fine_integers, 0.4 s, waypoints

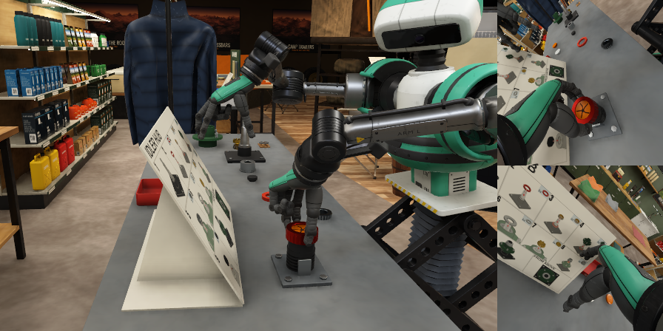R 556 7 1058, 0 0 -100, 100 0 0, 96, tips 15 -12 123, 23 106 124, 6 106 125, -10 40 66, -21 39 60. L 447 284 935, 1 1 -100, -17 99 0, 52, tips 15 -11 125, 24 -79 126, 6 -78 126, -10 -40 66, -22 -39 59. Base. Camera 644 950 1249, -14 -95 -27, -99 14 2
55606,666,105797,-22212,-22206,17,9600,1508,-1230,12299,2322,10553,12429,612,10631,12533,-975,4017,6632,-2149,3855,5985,44708,28370,93475,-2667,31218,87,5208,1481,-1115,12451,2410,-7885,12569,607,-7762,12572,-969,-4036,6585,-2153,-3930,5932,0,0,0

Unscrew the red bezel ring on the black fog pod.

55467,701,105920,-22212,-22211,-2,9600,1492,-1200,12307,2261,10563,12425,545,10632,12533,-977,4024,6614,-2132,3854,5978,44538,28650,93464,-12954,28577,8,3449,1813,-4579,11658,2247,-6464,12283,613,-6531,12062,-968,-4036,6335,-2053,-3930,5732,-12,17,-1
